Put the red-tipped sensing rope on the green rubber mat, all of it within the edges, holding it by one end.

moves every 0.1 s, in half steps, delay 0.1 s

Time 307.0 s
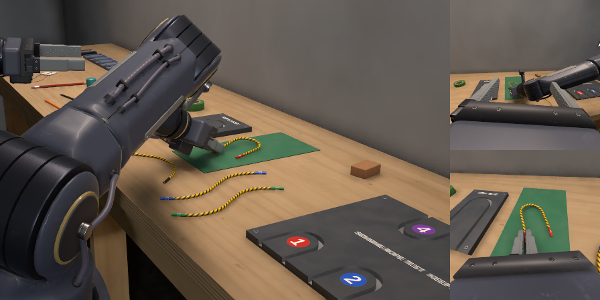C519 R498601555558555560572500431004e485535452 L438547522597507525525503403110e388472475

hold
hold
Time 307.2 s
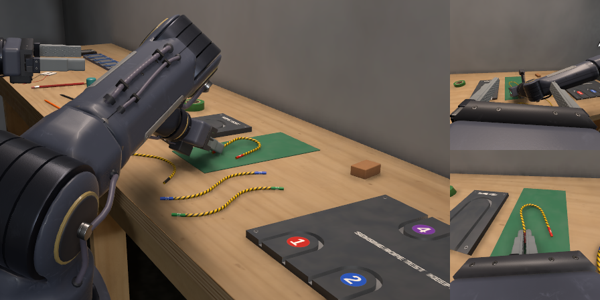C519 R498601555558554561572500431006e485535452 L438547522597507525525503403110e388472475

hold
hold
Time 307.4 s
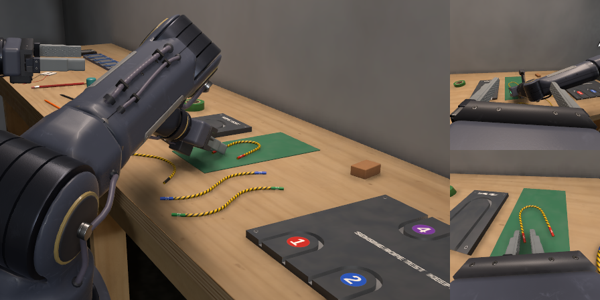C519 R498601555558554561572500431022e485535452 L438547522597507525525503403110e388472475

R499492496
R498482494
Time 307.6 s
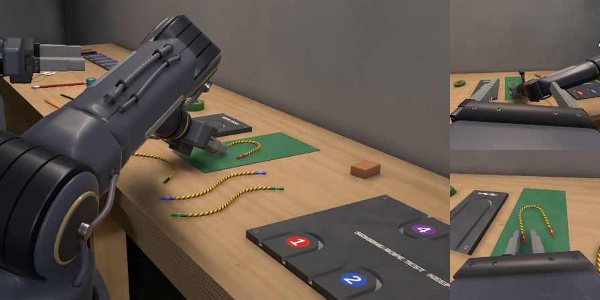C519 R498601554558554561572500431022e485535451 L438547522597507525525503403110e388472475

R500464487500500500521
R505442475
